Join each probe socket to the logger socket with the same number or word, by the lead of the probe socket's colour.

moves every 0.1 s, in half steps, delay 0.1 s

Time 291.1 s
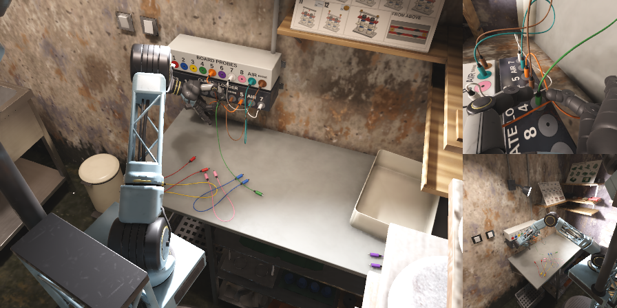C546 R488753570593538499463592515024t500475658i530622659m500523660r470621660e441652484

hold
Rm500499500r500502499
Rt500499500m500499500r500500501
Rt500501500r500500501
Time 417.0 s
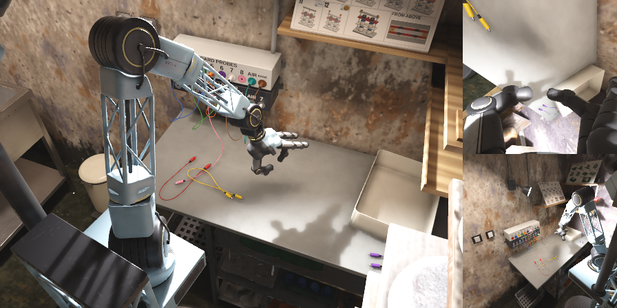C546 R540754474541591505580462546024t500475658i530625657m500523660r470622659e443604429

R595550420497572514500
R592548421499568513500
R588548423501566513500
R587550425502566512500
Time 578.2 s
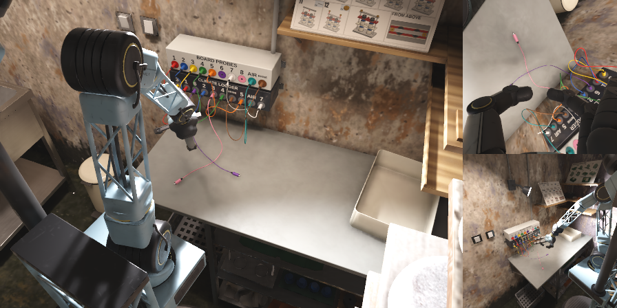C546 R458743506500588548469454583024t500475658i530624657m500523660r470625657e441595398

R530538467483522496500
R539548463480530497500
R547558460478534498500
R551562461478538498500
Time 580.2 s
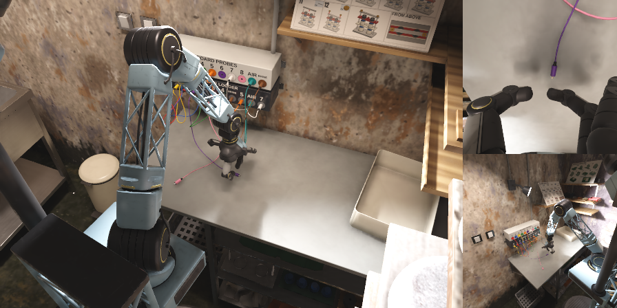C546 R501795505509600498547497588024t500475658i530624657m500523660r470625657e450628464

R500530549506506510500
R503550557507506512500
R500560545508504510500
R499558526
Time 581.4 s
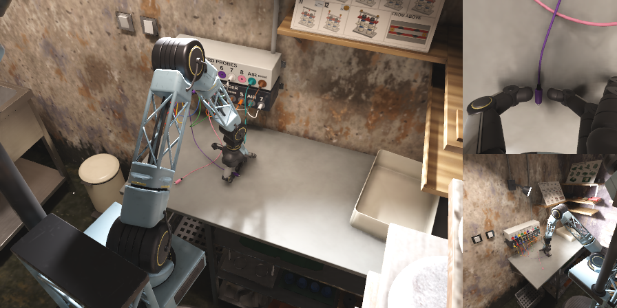C546 R501812517501600503551496586024t500476657i530624657m500523660r470625657e464641473

Rm500495500
Rt500504501m500495500
Rt500503501m500495500
Rt500503501m500495500
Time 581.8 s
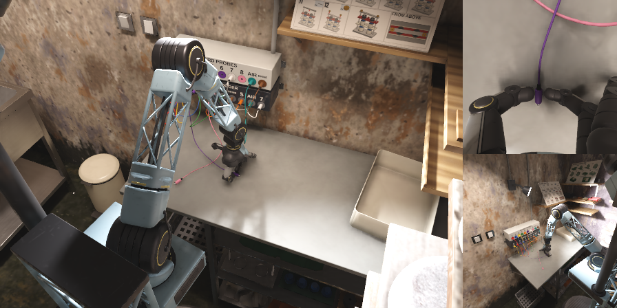C546 R501812517501600503551496586015t500479657i530624657m500517660r470625657e464641473

Rt500503501m500495500
Rt500503500m500495500
Rt500499500m500499499
Rt500505496i500498502m500489493r500496503
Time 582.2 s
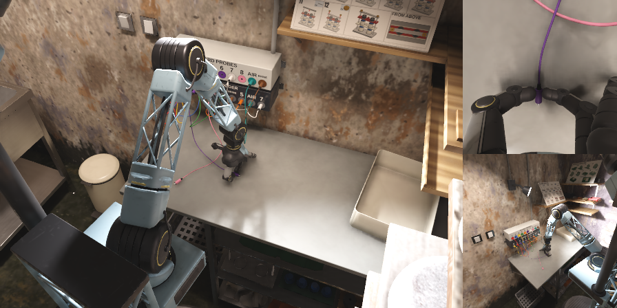C546 R501812517501600503551496586009t500481658i530624657m500513661r470625657e464641473

Rt500512492i500495505m500479485r500493506
Rt500517489i500491508m500473480r500493506
Ri500491507m500475482r500492506
Rt500517491i500492506m500474483r500492506
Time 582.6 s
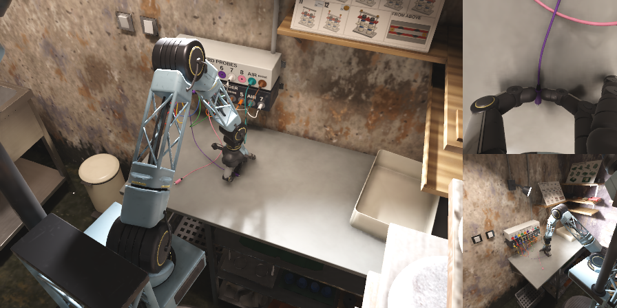C546 R501812517501600503551496586005t500482656i530618662m500511658r470619662e464641473

Ri500492506r500492506
Ri500492505r500492505
Ri500492505m500473482r500492505
R499500498r500492505
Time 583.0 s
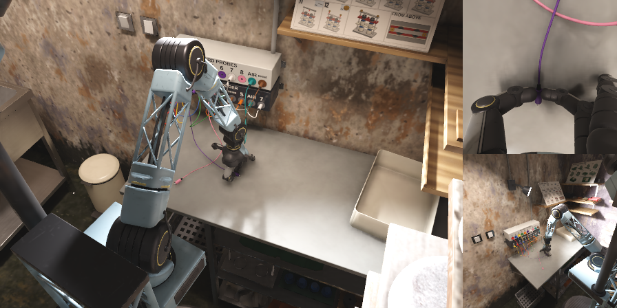C546 R501812517502600504551496586005t500483656i530612667m500511659r470612667e464641473

R498494494i500492505r500492505
R497484493
R494470485i500492505m500473481r500492505
R485460478498498501500i500494503r500492505
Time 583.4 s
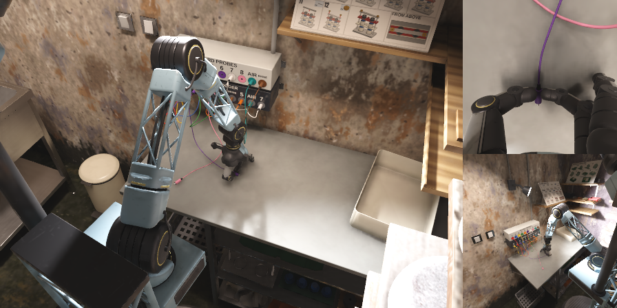C546 R501810516502600504551496586005t500483656i530605672m500511659r470605671e464639472

R459452456497494499500
R433448434497490497500
R417438425499484496500i500496501r500499500
R419428429500478494500
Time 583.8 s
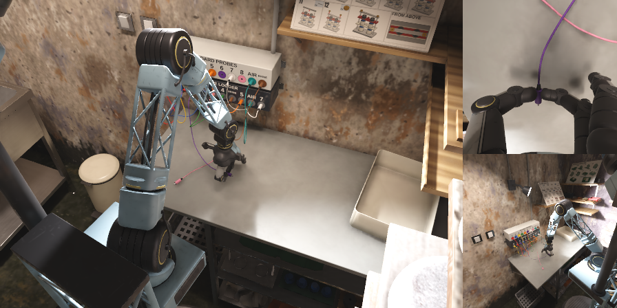C546 R491800505503600503546496589004t500483656i530599674m500511659r470598676e457629464

R428418442503470490500i500496502
R438412456505464490500r500498501
R450404472509460490500
R465398492513460490500
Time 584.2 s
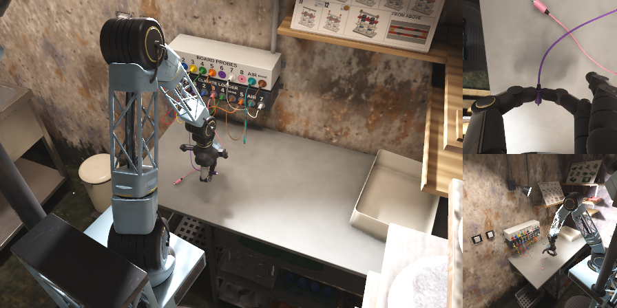C546 R476782494508599508524490596004t500483656i530595676m500511659r470597675e443613445

R470394505516458492500e471444381
R474396510519458493500e479452379
R474400510521458494500e500458378
R483414511522464496500e516468393
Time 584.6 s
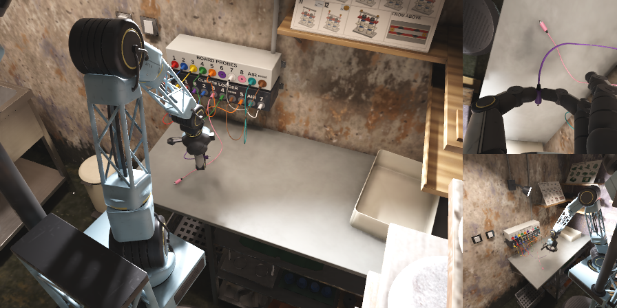C546 R470760496509597524494476597004t500483656i530595676m500511659r470596676e437600420

R489428517520470501500
R492438523519472504500
R492440524519474504500
R494446524519476504500
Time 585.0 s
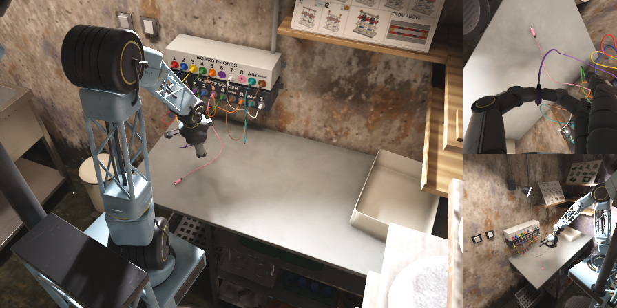C546 R467745500502592539472463589004t500483656i530595676m500511659r470596676e441595401

R498452529517478504500
R502458533516478507500
R504458533516478507500
R505458530516478507500
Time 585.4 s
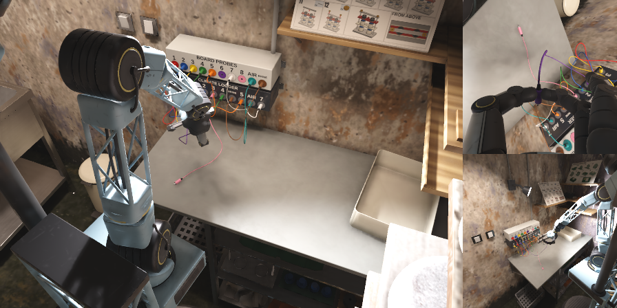C546 R467736506492587549460452578004t500483656i530595677m500511659r470596676e442594394

R506458536519474510500
R507460545522468513500
R510462552524466517500
R511464556524462518500
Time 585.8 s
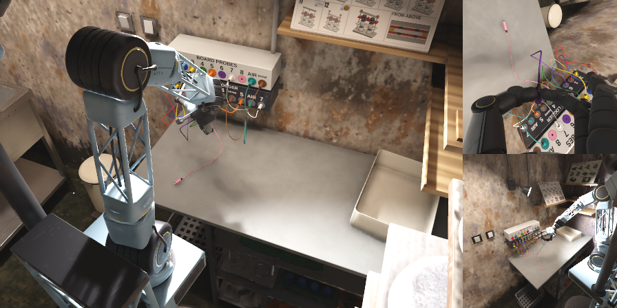C546 R467727514475578557450439562004t500483656i530595677m500511659r470596676e445595397

R515468561524458523500
R519472566523456525500
R522482569519460527500
R523494570514466525500
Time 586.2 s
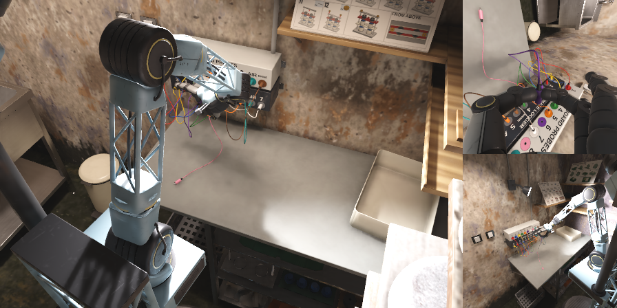C546 R470719528447563557447423535004t500483656i530595677m500511659r470596676e454599413

R524504572511468523500
R529514581509476518500
R538530592504488511500
R536536593e555564575
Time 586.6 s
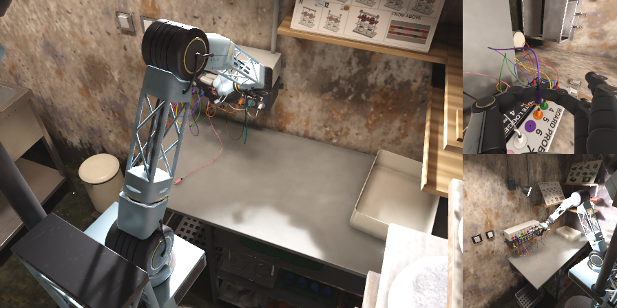C546 R475720544429550549453414519004t500483656i530595677m500511659r470596676e469611435

R530530583501500502500e545552555
R527516563
R519508544
R511506528
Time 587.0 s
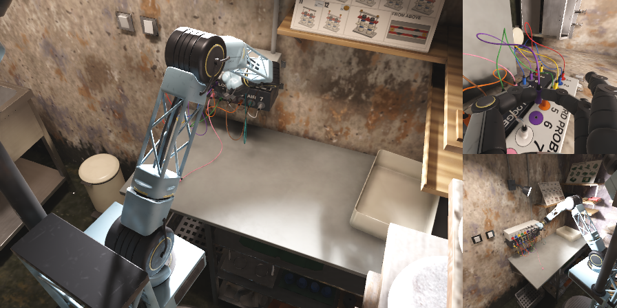C546 R482725560427549549454413519004t500483656i530595677m500511659r470596676e478622448

R505504513
hold
hold
hold
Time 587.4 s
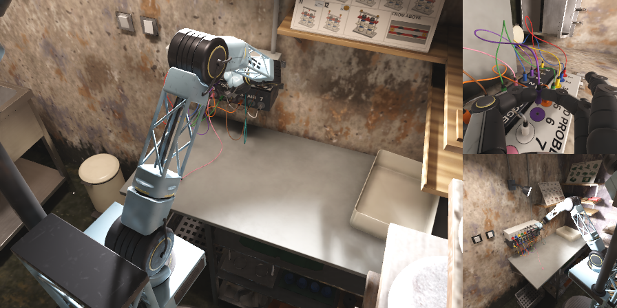C546 R483725562428549549454413519004t500483656i530595677m500511659r470596676e480625450

hold
hold
R499500498
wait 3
R506500515498500501500
R511498528
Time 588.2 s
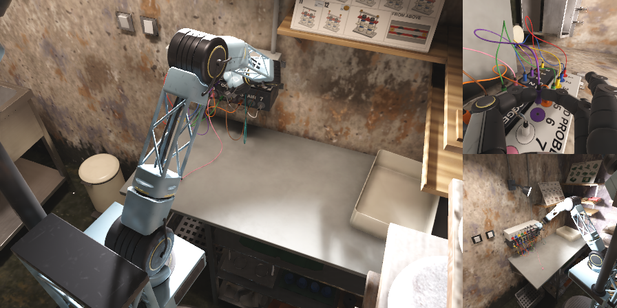C546 R483725562428549549454413519004t500483656i530595677m500511659r470596676e479624450

R512500536498502501500
R509500533498502501500
R505498524t500518490m500472480
R503502518
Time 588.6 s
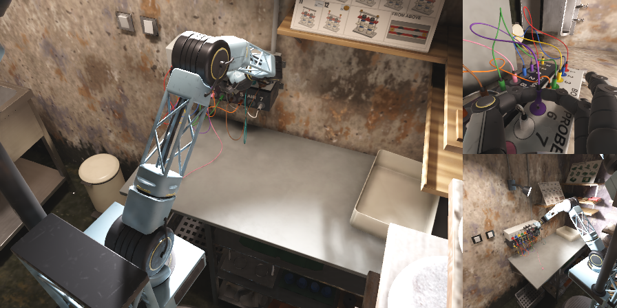C546 R485725569428549549455413521004t500483656i530595677m500511659r470596676e481628453

R501502513
R500502511
R498504511
R498504511
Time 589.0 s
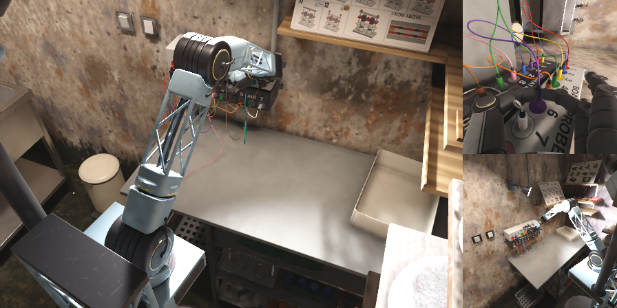C546 R485726572428549549455413520004t500483657i530595677m500511659r470597676e482630455

R501502508
R503502507
R505500509500502500500
R507498508502504499500
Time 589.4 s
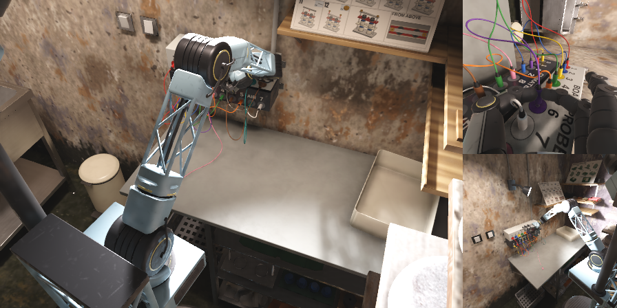C546 R485726573428549549455413520004t500483657i530595677m500511659r470598675e482631456

R511496506503506497500
R511496506
R509496507502504499500
R510498509500502500500
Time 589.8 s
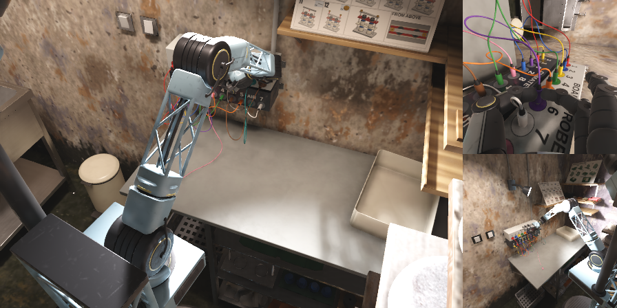C546 R486726573430549552455413520004t500483657i530595677m500511659r470597676e482630455

hold
hold
hold
hold
R503500503
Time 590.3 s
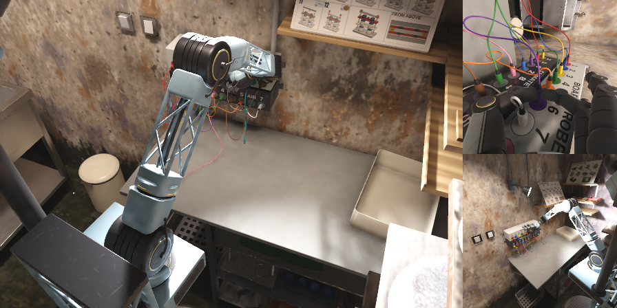C546 R486726573430549552455413521004t500483657i530595677m500511659r470597676e482630455

R500500500m500472480r500500499
R498500501t500512493i500508496m500480487r500504498
Rt500502498i500517491m500496496r500511494
Rt500495501i500527482m500508500r500519489
